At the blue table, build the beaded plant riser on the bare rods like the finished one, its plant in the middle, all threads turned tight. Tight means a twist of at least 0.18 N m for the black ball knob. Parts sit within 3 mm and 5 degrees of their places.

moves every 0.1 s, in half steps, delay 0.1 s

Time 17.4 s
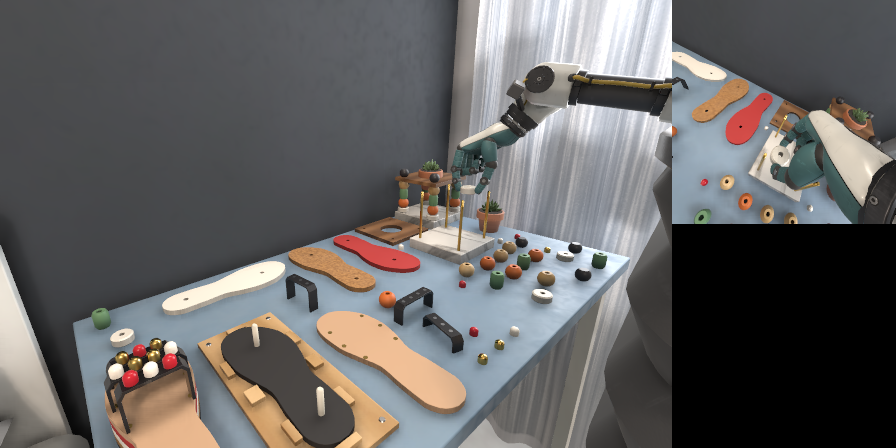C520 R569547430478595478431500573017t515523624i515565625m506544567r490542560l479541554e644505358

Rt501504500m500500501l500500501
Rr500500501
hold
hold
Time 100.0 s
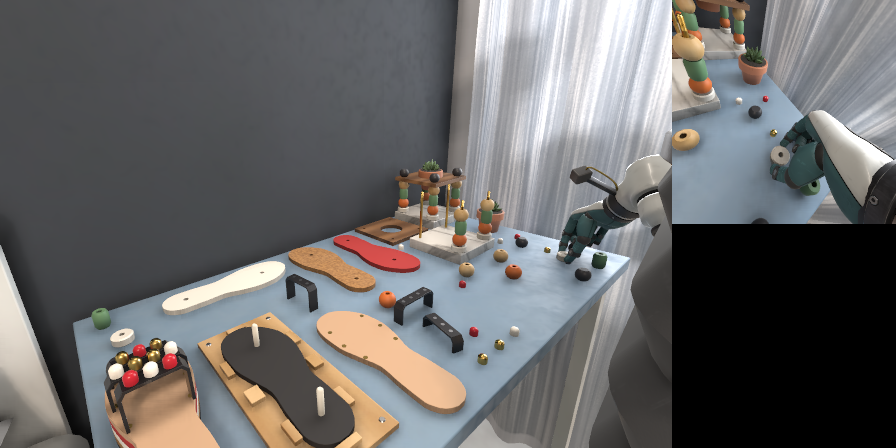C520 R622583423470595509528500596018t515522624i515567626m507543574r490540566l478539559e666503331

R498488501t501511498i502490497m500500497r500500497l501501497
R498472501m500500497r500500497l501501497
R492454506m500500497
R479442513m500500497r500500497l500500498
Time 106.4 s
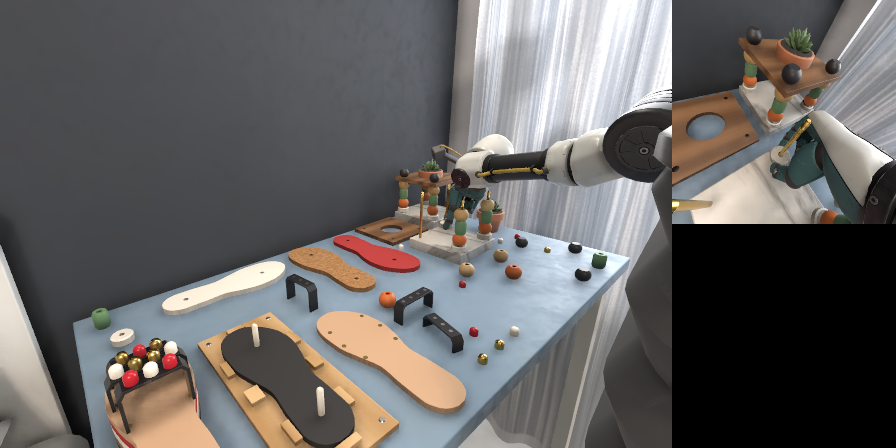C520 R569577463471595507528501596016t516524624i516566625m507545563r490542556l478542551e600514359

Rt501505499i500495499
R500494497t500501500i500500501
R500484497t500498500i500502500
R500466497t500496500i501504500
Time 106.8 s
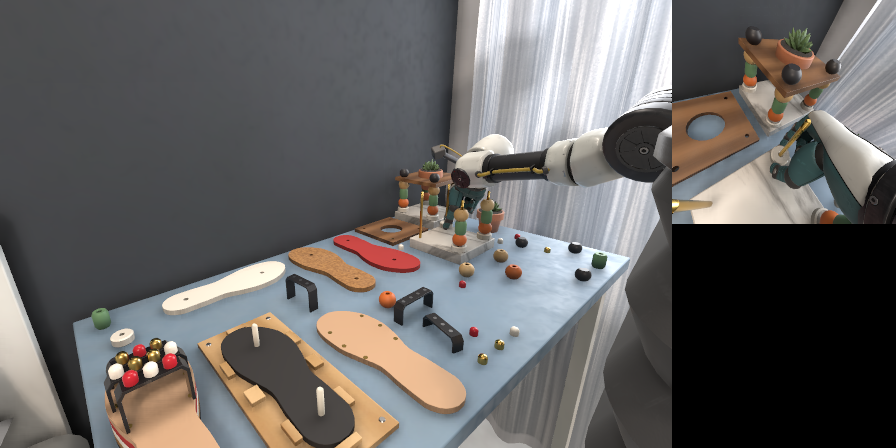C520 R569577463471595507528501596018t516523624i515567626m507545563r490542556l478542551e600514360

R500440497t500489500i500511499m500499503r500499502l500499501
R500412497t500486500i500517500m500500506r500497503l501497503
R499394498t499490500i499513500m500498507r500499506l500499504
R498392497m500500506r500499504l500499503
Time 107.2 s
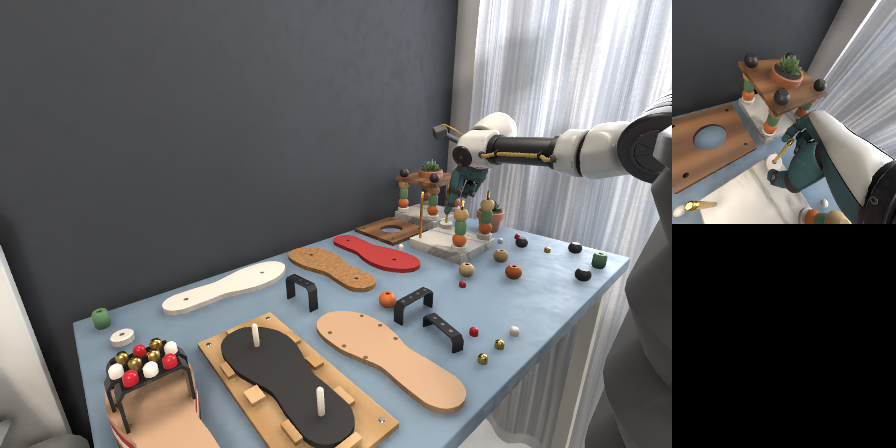C520 R570567463471595508529501596032t516514625i516577625m507544566r490541558l478541552e605515359

R500402493m499500505r500500503l501499506
R504422485500498500500r500500502
R510450466500496500500r500500502
R516472441500494500500m500500501r500500502
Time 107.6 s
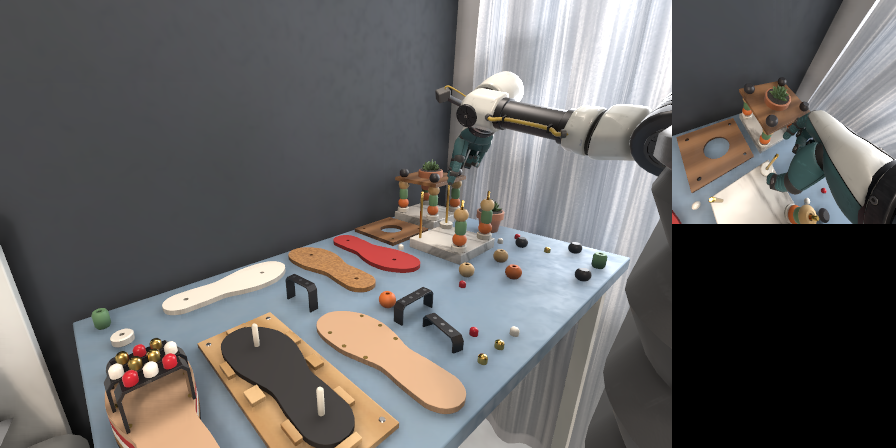C520 R570547461471595507528501596040t515509624i515584625m506544573r490540563l479539559e610514360

R521486417500492500500r500500502
R526492397500490500500r500500502
R526496387500490500500
R528502386500490500500
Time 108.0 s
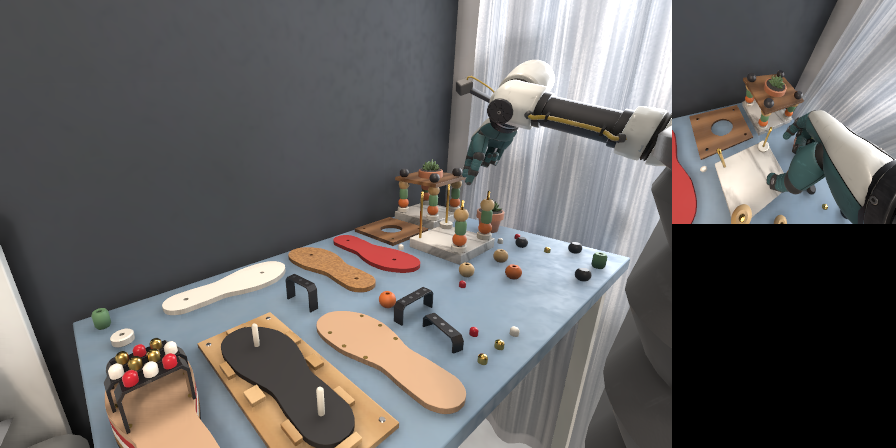C520 R575544444471595506522500597040t515509624i515584625m506544574r490540565l479539559e626517353

R527518388498490501500
R525538395498490501500
R522560405498492501500
R519574414501492502500
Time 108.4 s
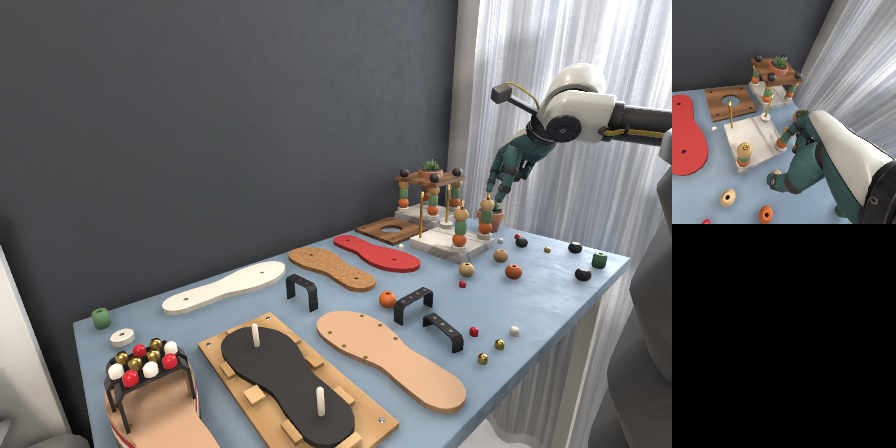C520 R581550421470595505516500599040t515509624i515584625m506544574r490540566l479539559e647515340

R516582424501494502500
R514580435500494500500
R510568453
R506554474
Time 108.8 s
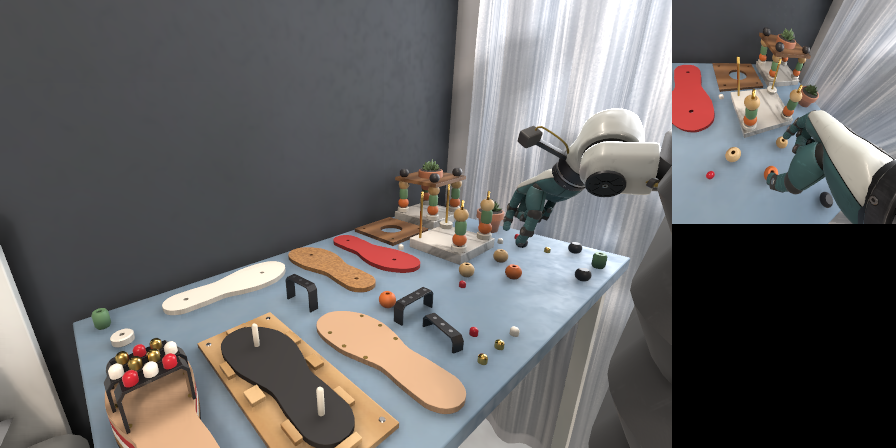C520 R584564408469595504512500599040t515509624i515584625m506544574r490540566l479539559e652518323

R499534488500498500500
R498514497
hold
hold
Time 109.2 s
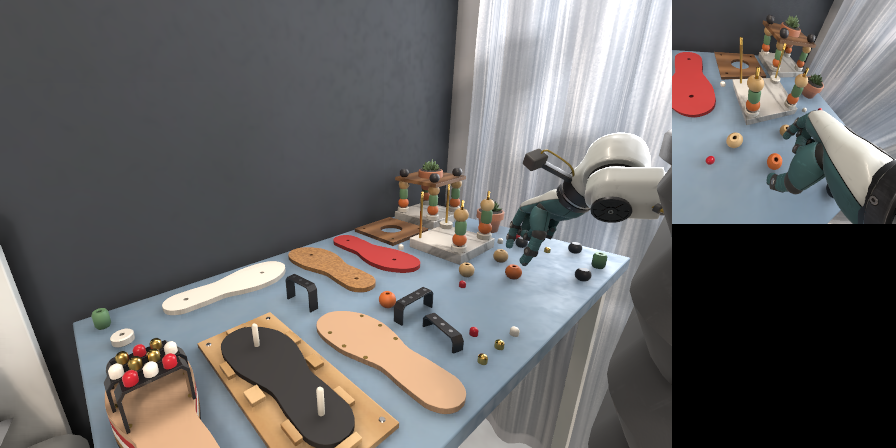C520 R585572404469595503511500599040t515509624i515584625m506544574r490540566l479539559e651520317

hold
hold
R497498500
R496498501
R495500504
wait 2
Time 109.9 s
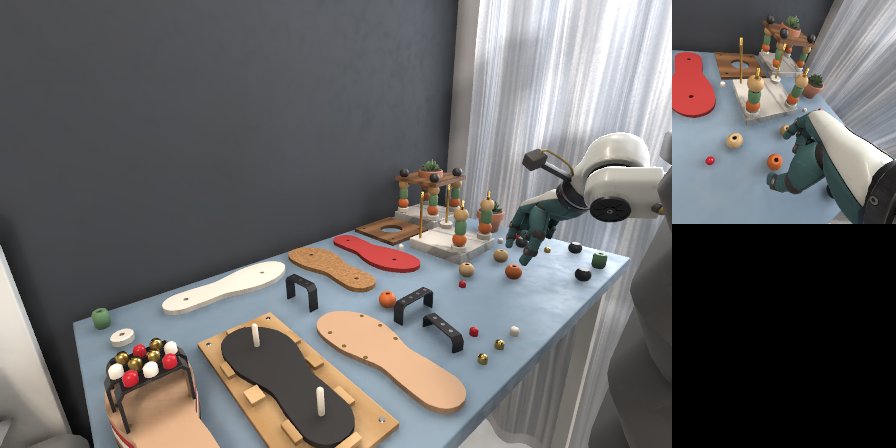C520 R585572405469595503511500599040t515509624i515584625m506544574r490540566l479539559e650520317

hold
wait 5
R499512498t500504500i500495500
R499526498t500505500
R499532498i500495500
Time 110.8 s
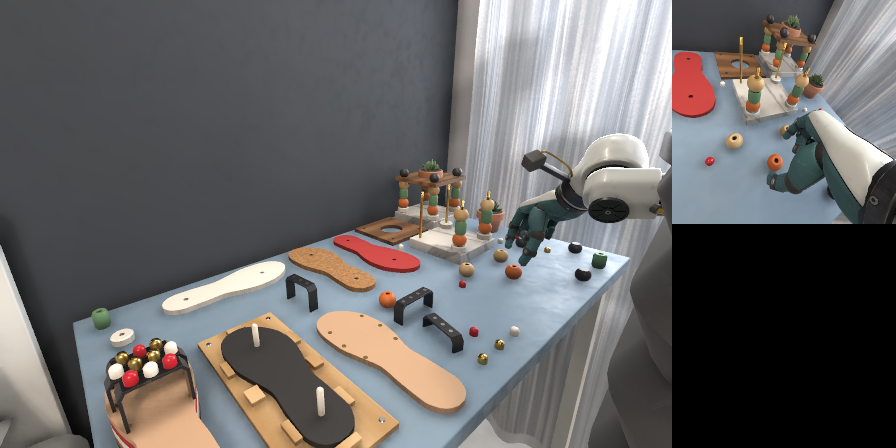C520 R585573405469595503511500599039t515510624i515583625m506544574r490540566l479539559e650520317

R497532500t500504500i500495500
R497530500t500503500i500495500
R499524498t500503500i500495500
R499512498t500504500i500495500
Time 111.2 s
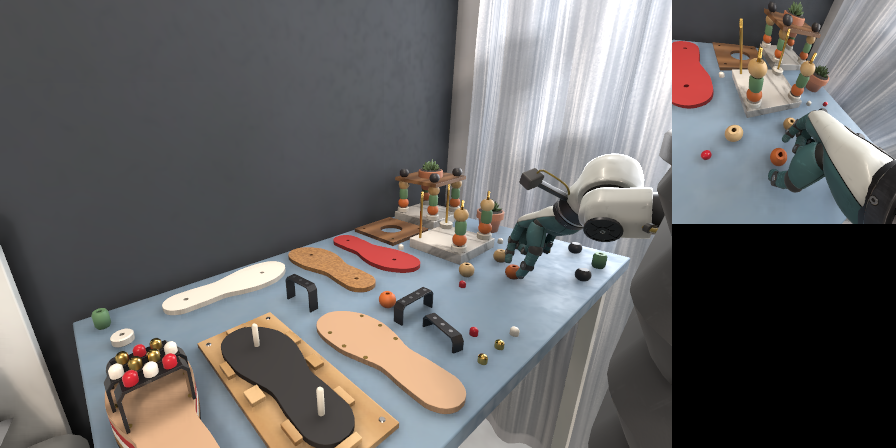C520 R585580405469595503511500599031t515515624i515577625m506544574r490540566l479539559e646523315

R497504500t500504500i500495500
Rt500504500i500495500
Rt500504500i500495500
Rt500504500i500495500
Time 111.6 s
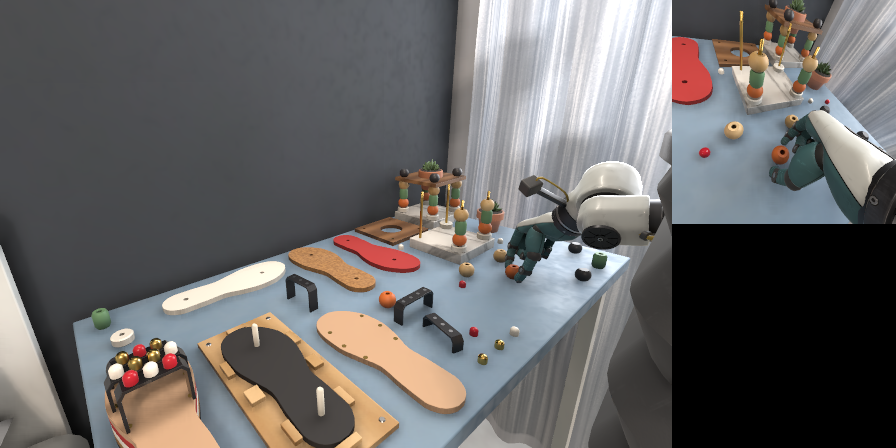C520 R585583405469595503511500599023t515519624i515571626m506544574r490540566l479539559e645523314

Rt500505500i500494500
Rt500505500i500494500
Rt500505500i500494500
Rt500503499i500496499
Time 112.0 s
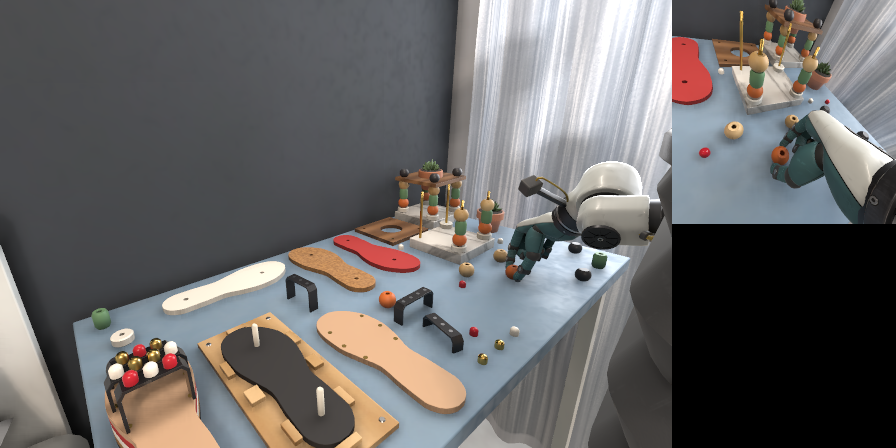C520 R585583405469595503511500599016t515523625i515566626m506544574r490540566l479539559e645523314

Rt501507498i501492497m500500498r500501499l500501499
Rt501511497i502490496m500500497r500500497l500500497
R500488500m500500497l501500497
R498472501t500512498i501491498m500500497r500500497l501500497
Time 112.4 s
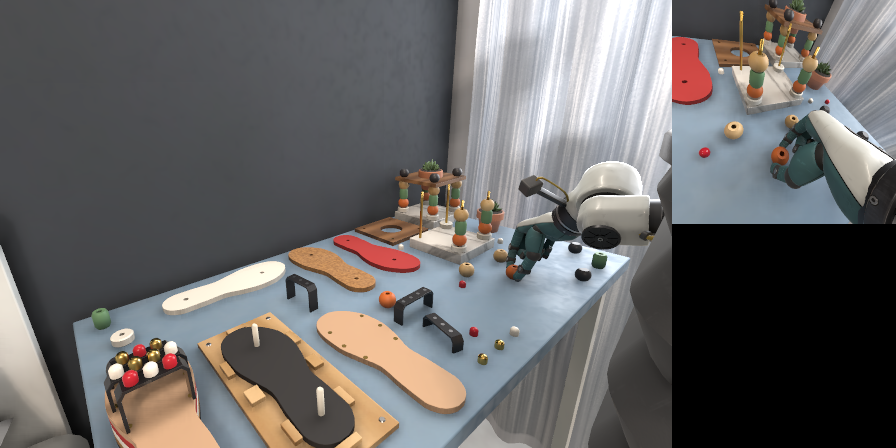C520 R585583405469595503511500599015t515524624i515563625m506544572r490541564l479539558e645523314

R496448508m500500497r500500497l501501497
R494428522m500500497
R493412538t501510498i502489497m500500497r500500497l500500498
R489408550m500500497l500500498
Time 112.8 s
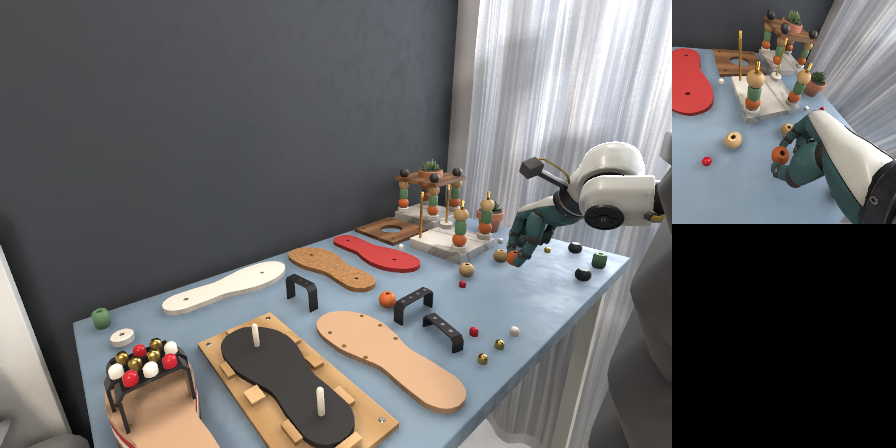C520 R585573406469595503511500599014t515525624i515564626m506544569r490540561l479540554e649521318

R486406559m500500497r500501497
R486408565
R485414571m500500497l500501499
R483428582
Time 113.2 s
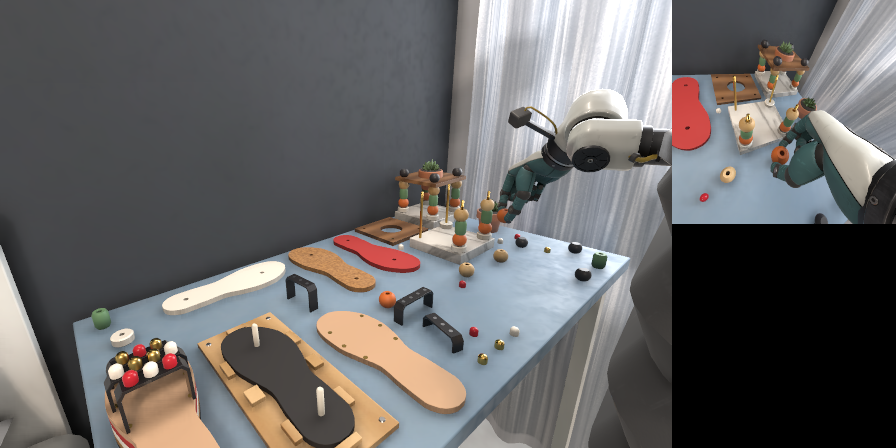C520 R583555418469595503511500599014t515525624i516564626m506544565r490541558l479540553e653513335

R482448595m500501498r499501499l500501499
R481468603
R479484607
R479492607r500501499l500501499
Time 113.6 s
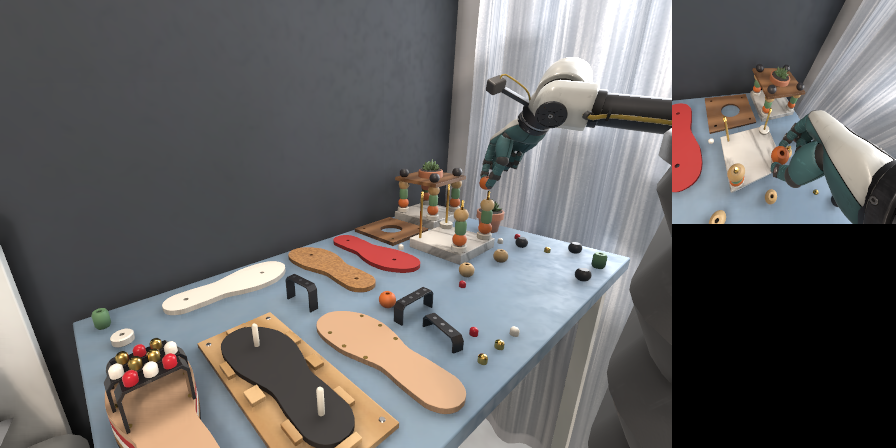C520 R580544437469595503511500599014t515525624i516564626m506545563r490542557l479541551e644511349

R482496597
R484498583
R488502558
R494510532
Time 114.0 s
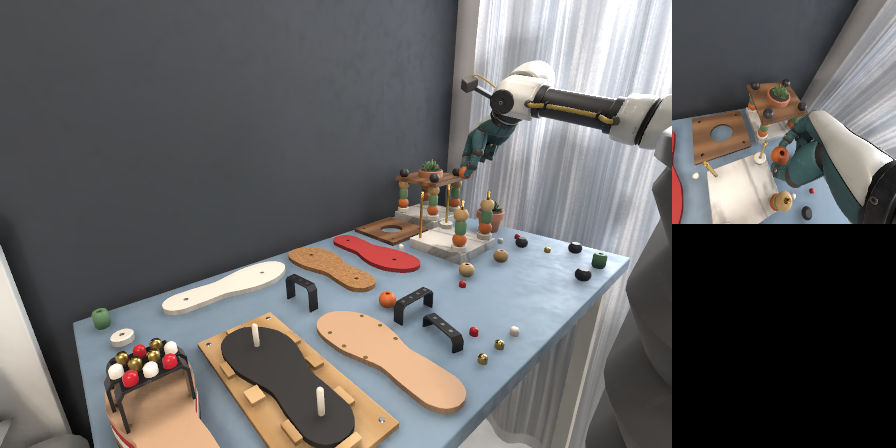C520 R576543457469595502510501599014t515525624i516564626m506545563r490542556l478542551e625512360

R497512512
hold
hold
hold
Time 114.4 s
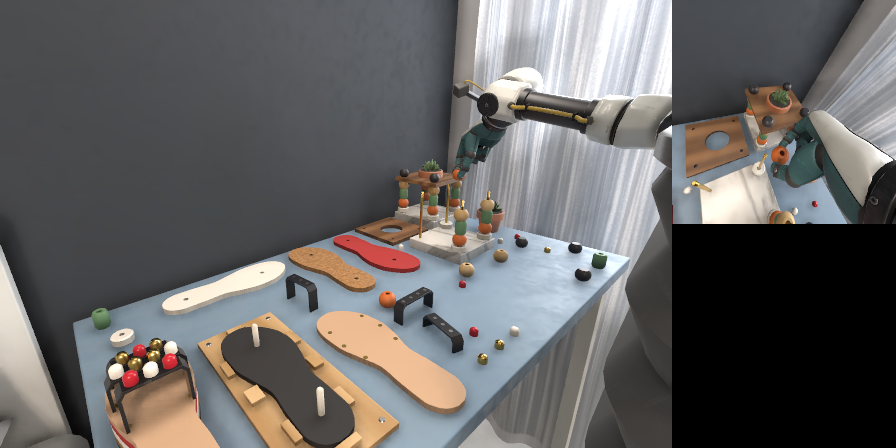C520 R575545462469595503511500599014t515525624i516564626m506545563r490542556l478542551e620511362

hold
hold
R502496496
hold
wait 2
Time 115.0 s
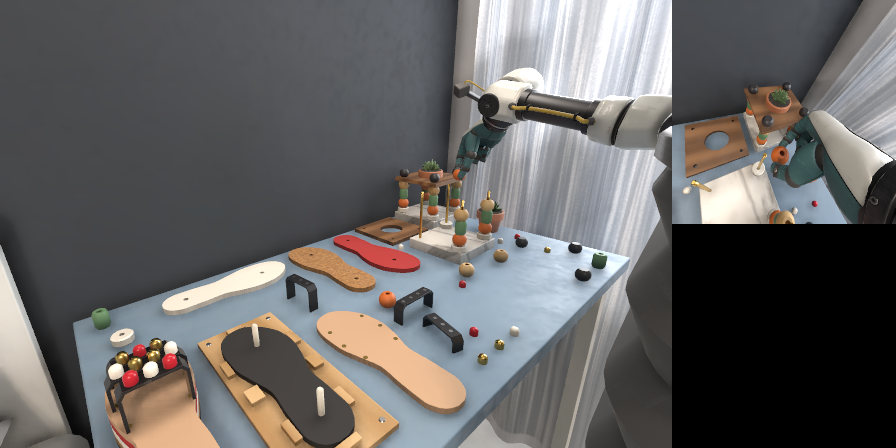C520 R575545462469595503511500599014t515525624i516564626m506545563r490542556l478542551e620511362

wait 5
R489498498497500500500
R476500500494500499500
R470502502
R472502503496500498500
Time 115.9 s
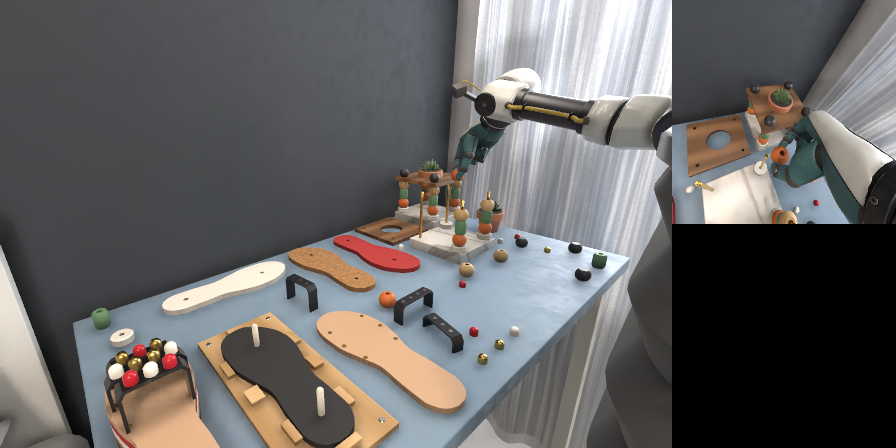C520 R574546462470595502511502599014t515525624i516564626m506545563r490542556l478542551e617511363

R483504500497500500500
R494504499
R500504497
R502504496
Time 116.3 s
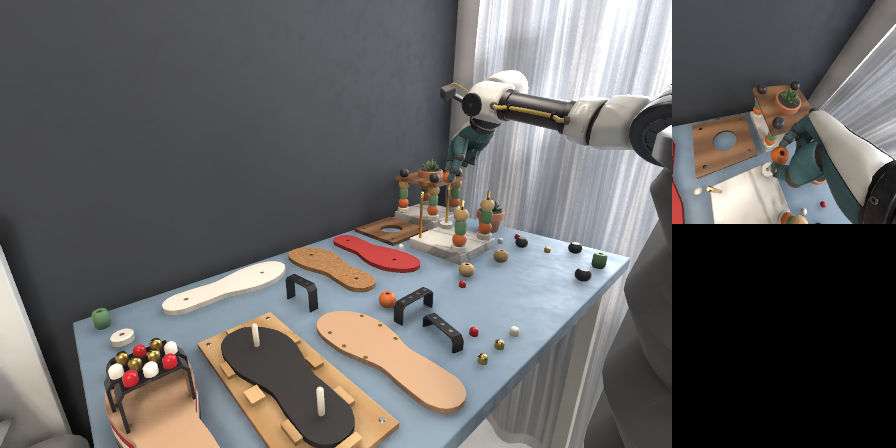C520 R569547463470595499511504599014t515525624i516564626m506545563r490542556l478542551e612511364

R500504497
R499504496
R498500497
hold
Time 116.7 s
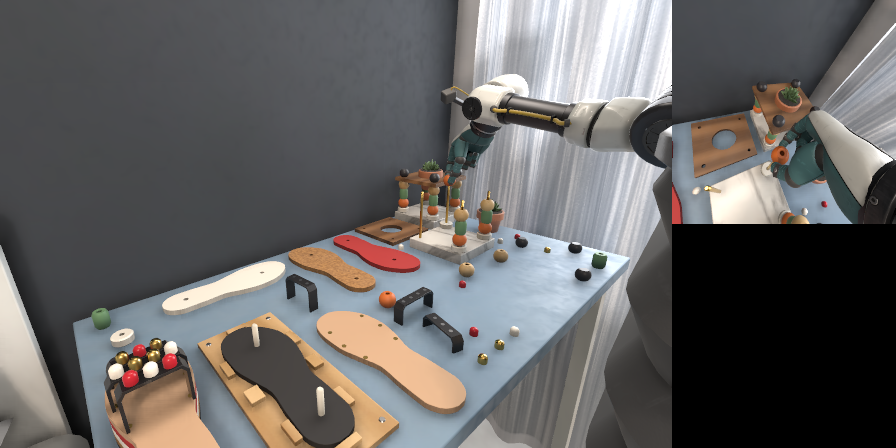C520 R569549463470595499511504599014t515525624i516564626m506545563r490542556l478542551e612511363

hold
hold
hold
R500514497
R500534497
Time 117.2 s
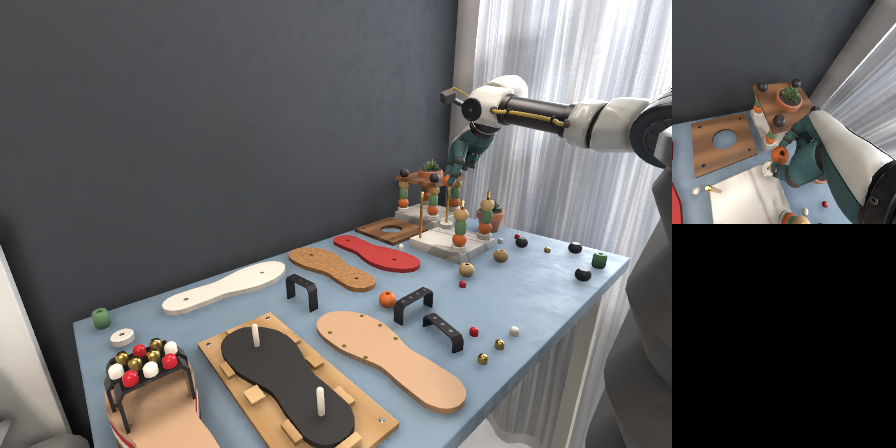C520 R569549463470595500511504599014t515525624i516564626m506545563r490542556l478542551e612511363

R500560497
R500574497
R499576496
R499568496
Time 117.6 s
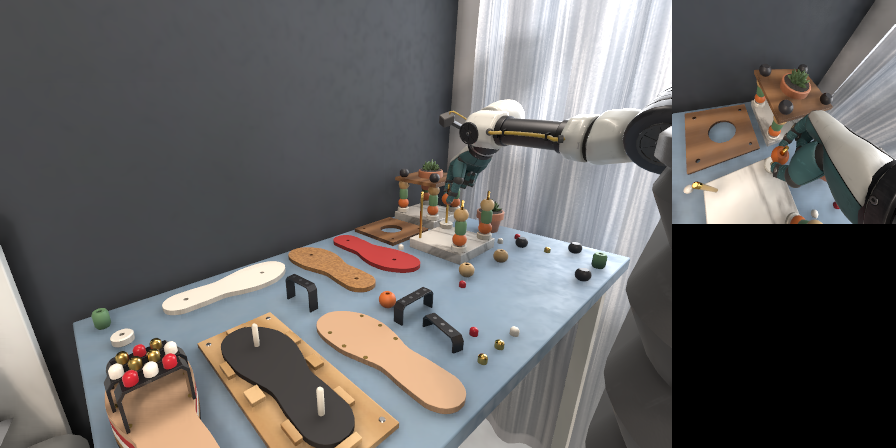C520 R569561463470595499511504599014t515525624i516564626m506545563r490542556l478542551e609513362

R499548496
R500530497
R500512497
hold
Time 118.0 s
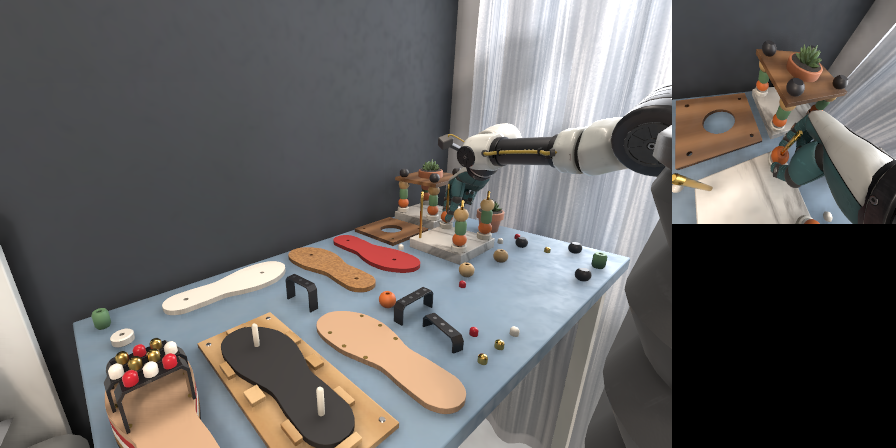C520 R569572463470595499511504599014t515525624i516564626m506545563r490542556l478542551e605513362

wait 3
Rt501505499i500495499
R500490497t501500500i500499500
R500474497t500498500i500502500
R500454497t500496500i501504500
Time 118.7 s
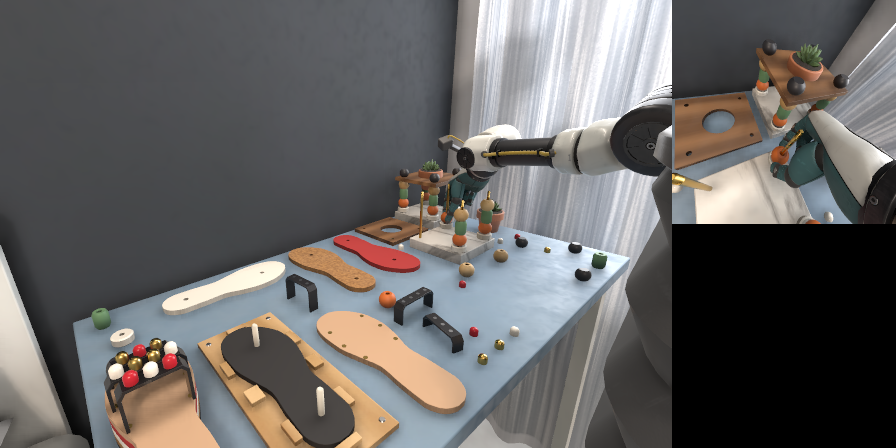C520 R569573463470595500511504599015t516524625i516565626m506545563r490542556l478542551e604513362

R500424497t499490500i500512500m500499503r500499502l500499501
R500400497t500487500i500516500m500499507r500497503l501497503
R502394496t500492500i499512500m500498507r500498506l500499504
R504406492500502500500m500499507l500499503
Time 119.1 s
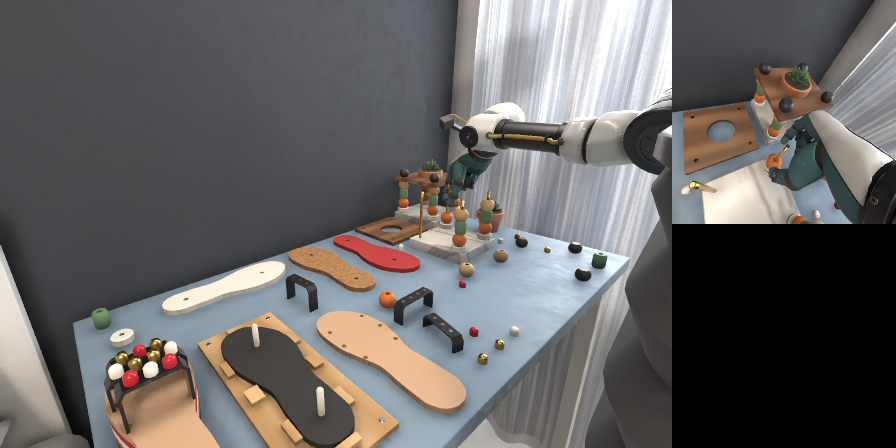C520 R569559463470595500511503599029t515516625i516576626m506544566r490541557l478541552e609513362

R519426481500508500500m500500505r500500503l500500506
R537444466500516500500r500500502
R561454448500524500500m500501502r500500502
R576458435500530500500r500500502
